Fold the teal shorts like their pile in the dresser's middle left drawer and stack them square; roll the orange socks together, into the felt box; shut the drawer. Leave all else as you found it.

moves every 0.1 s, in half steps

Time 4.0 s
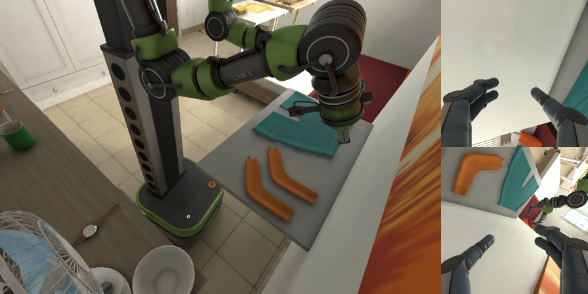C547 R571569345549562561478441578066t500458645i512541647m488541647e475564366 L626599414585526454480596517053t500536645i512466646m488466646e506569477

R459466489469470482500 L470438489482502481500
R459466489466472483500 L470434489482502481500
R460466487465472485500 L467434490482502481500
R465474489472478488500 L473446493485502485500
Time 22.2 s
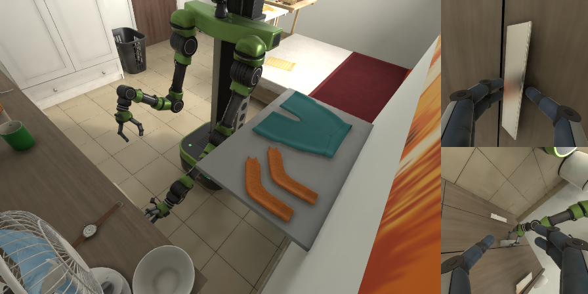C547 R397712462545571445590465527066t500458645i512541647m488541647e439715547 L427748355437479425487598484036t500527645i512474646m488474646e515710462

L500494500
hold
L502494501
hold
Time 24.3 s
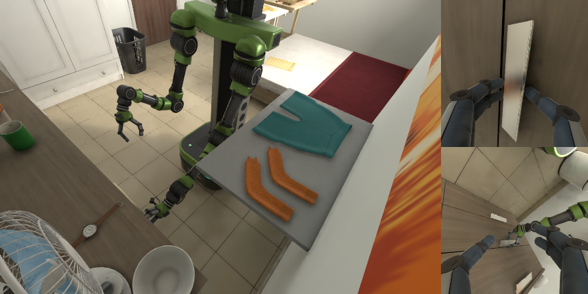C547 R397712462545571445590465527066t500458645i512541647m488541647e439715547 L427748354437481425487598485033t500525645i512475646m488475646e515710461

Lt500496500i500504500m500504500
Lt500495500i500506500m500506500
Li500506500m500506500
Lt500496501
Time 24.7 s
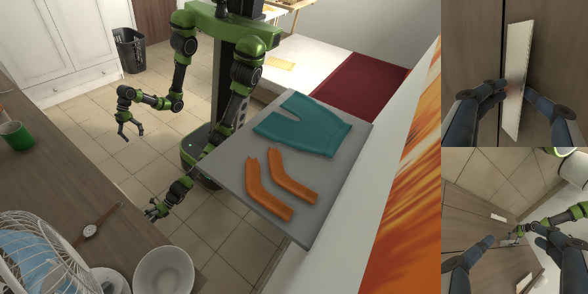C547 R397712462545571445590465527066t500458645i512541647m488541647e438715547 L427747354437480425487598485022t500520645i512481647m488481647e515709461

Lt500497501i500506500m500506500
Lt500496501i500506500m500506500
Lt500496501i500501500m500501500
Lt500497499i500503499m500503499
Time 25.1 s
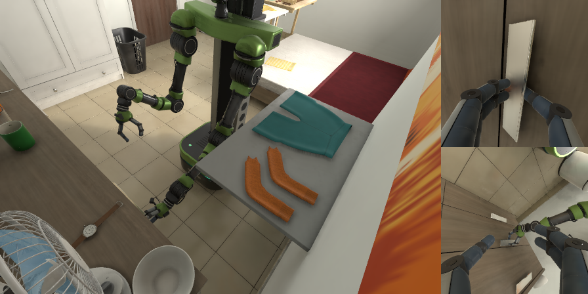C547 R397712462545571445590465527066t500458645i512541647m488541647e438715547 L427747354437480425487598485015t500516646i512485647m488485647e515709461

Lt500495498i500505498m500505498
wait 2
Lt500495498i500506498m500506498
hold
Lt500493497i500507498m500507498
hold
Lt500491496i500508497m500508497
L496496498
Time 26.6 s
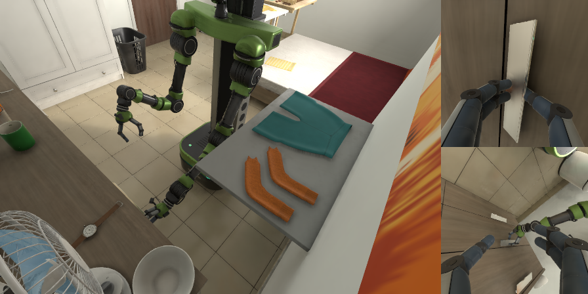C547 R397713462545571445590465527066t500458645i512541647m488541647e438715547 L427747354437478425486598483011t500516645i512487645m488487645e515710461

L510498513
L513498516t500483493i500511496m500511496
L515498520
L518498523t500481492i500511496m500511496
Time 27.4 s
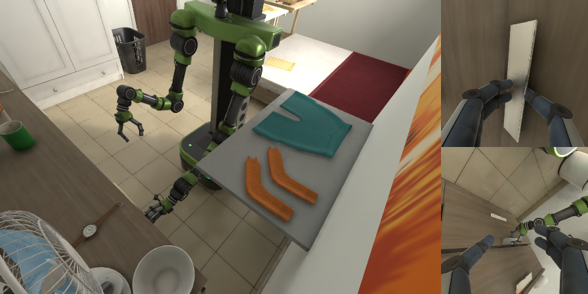C547 R397713462545571445589465527066t500458645i512541647m488541647e439715547 L432747360437478425486598483010t500516645i512490645m488489645e520713468

L531498535
L532498538
L533498540
L532498538
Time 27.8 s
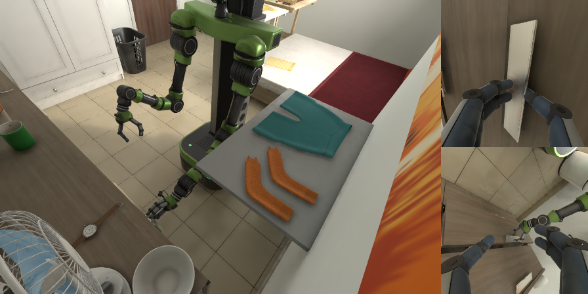C547 R397713462545571445589465527066t500458645i512541647m488541647e439715547 L436747365437478425486597483010t500516645i512490645m488490645e526716474

L525498528
hold
hold
hold
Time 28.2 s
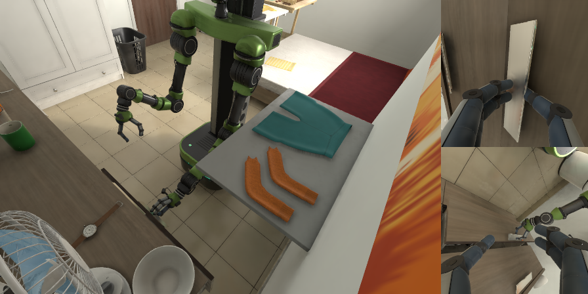C547 R397713462545571445590465527066t500458645i512541647m488541647e438715547 L439747369437477426485597483009t500516645i512490645m488490645e529717478

hold
L503496503
L509496510
L515496520
L525496528
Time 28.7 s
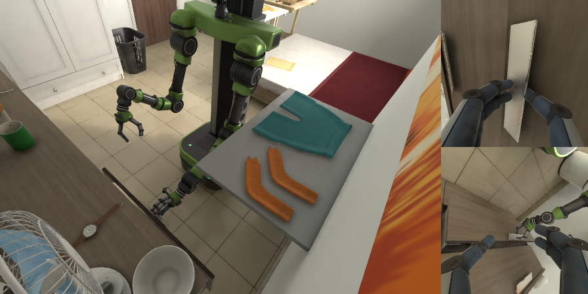C547 R397713462545571445590465527066t500458645i512541647m488541647e438715547 L440747370437478426486597483009t500516645i512490645m488490645e530718479

L532496538503500499500
L539496545
L544496550
L547496553501500498500
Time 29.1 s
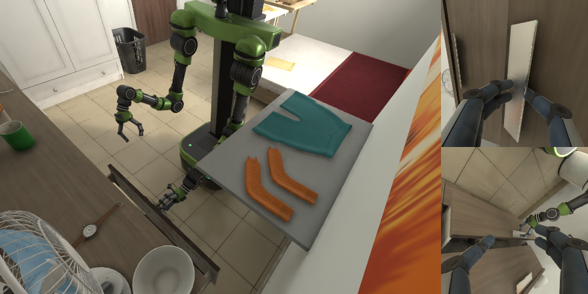C547 R397713462545571445589465527066t500458645i512541647m488541647e438715547 L446747377437477426485597483009t500516645i512490645m488490645e535719486

L550496556
L550494556
L551494557
L550492556502500501500
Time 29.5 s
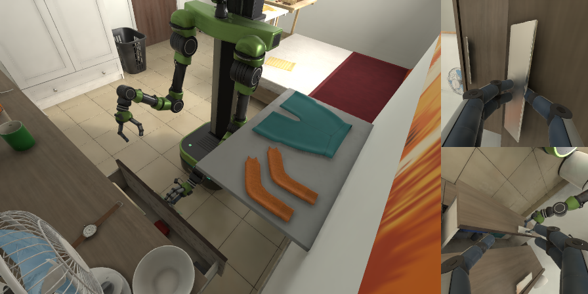C547 R397713462545571445589465527066t500458645i512541647m488541647e438715547 L454747386437477426485597482009t500517645i512490645m488490645e542720495

L550492556
L550492555
L549492554
L546492550
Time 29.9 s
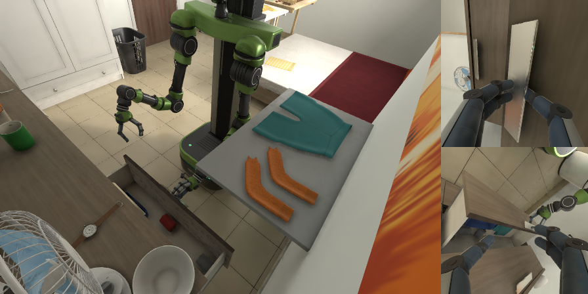C547 R397713462545571445589465527066t500458645i512541647m488541647e438715547 L461746396437476426484597482009t500517645i512491645m488491645e550719504

L541494546501498498500
L536496542
L531496535
L525496528
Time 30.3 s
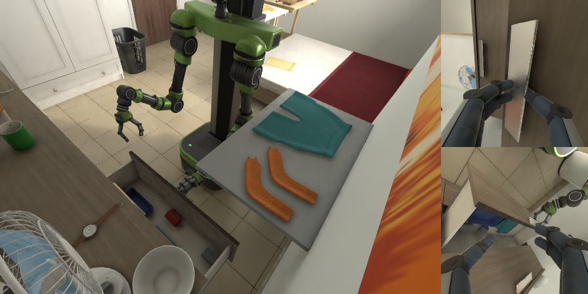C547 R397712462545571445589465527066t500458645i512541647m488541647e438715547 L467746402438476425485597481008t500517645i512491645m488491645e555717511

L518496519
hold
hold
L504496502503500499500
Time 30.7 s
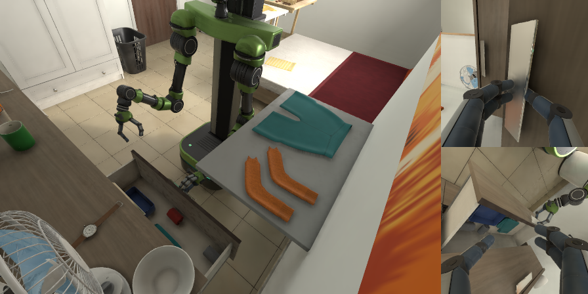C547 R397713462545571445590465527066t500458645i512541647m488541647e438715547 L468746404438476425484597481008t500517645i512491645m488491645e557716513

L502496501
hold
L502496501
L505496504
L508496508
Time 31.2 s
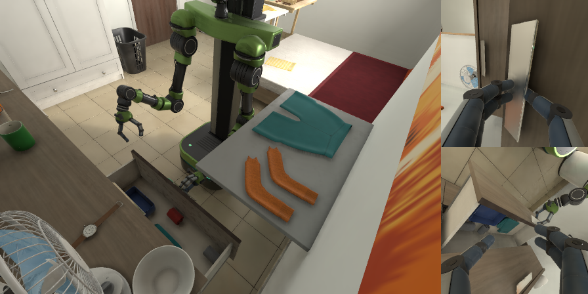C547 R397713462545571445590465527066t500458645i512541647m488541647e438715547 L469746404438475426484597481008t500517645i512491645m488491645e557716514

L510496511
L512496512
L512496512
L512496512
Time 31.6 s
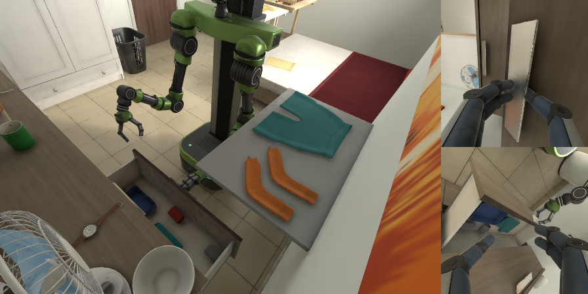C547 R397713462545571445590465527066t500458645i512541647m488541647e438715547 L470746406438475426484597481008t500517645i512491645m488491645e558716515

L512496512
L512496512
L512496512
L512496512
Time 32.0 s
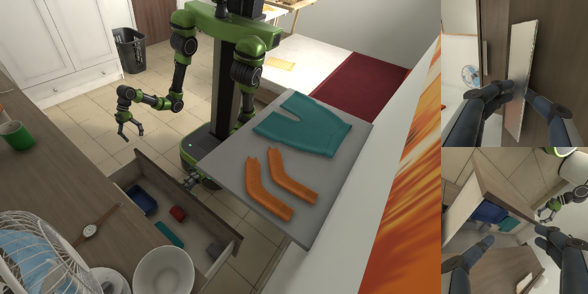C547 R397713462545571445590465527066t500458645i512541647m488541647e438715547 L472746408438475426484597481008t500517645i512491645m488491645e559715517

L512496512
L512496512
L512496512
L512496512
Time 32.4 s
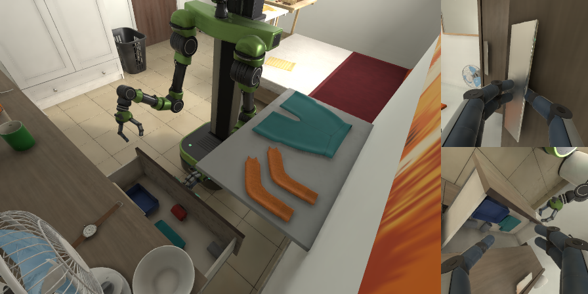C547 R397713462545571445590465527066t500458645i512541647m488541647e438715547 L473746410438475426484597481008t500517645i512491645m488491645e561714519

L514496513
L514496513
L512496512
L513496510
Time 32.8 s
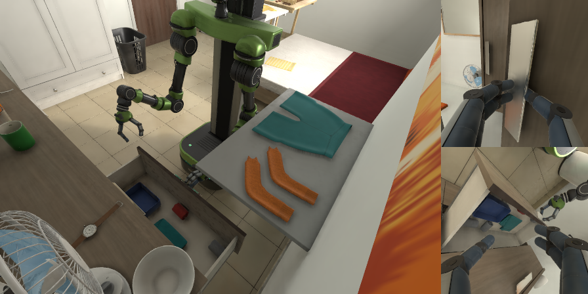C547 R397713462545571445590465527066t500458645i512541647m488541647e438715547 L475746412438475426484597481008t500517645i512491645m488491645e562713521

L513496510
L513496510
L514496513
L514496513
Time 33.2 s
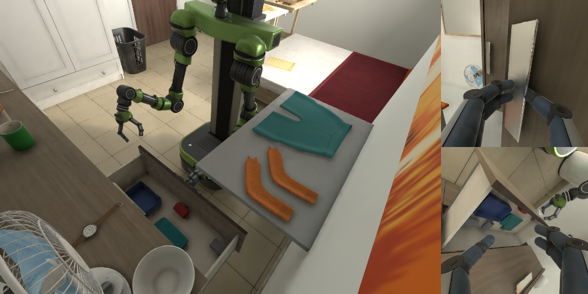C547 R397713462545571445590465527066t500458645i512541647m488541647e438715547 L477746414438475426484597481008t500517645i512491645m488491645e563713522

L515496511
L513496510
L513496510
L513496510
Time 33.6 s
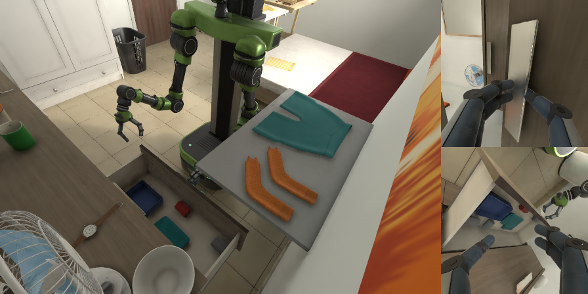C547 R397713462545571445589465527066t500458645i512541647m488541647e438715547 L478746415438475426484597481008t500517645i512491645m488491645e564712524

L515496511
L515496511
L515496511
L515496511
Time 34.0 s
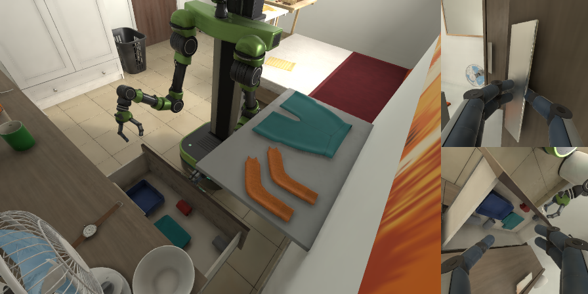C547 R397713462545571445589465527066t500458645i512541647m488541647e438715547 L480746417438475426484597481008t500517645i512491645m488491645e566711526

L515496511
L513496510
L513496510
L515496511
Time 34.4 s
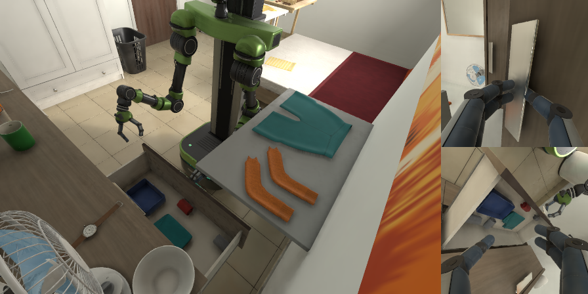C547 R397713462545571445589465527066t500458645i512541647m488541647e438715547 L481746419438475426484597481007t500517646i512493644m488493644e566710527

L518496514
L500494500500500500500
L498496499t500476488m500507497
Li500506497m500506497
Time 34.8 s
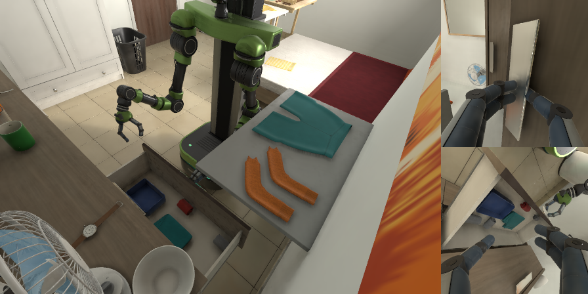C547 R397712462545571445590465527066t500458645i512541647m488541647e438715547 L481746419438474426483597480005t500519646i512496643m488496643e567710527

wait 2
L502498501t500483492i500504498m500504498
Lt500495499i500502500m500502500
Lt500501500i500499500m500499500
Lt500502500i500498500m500498500
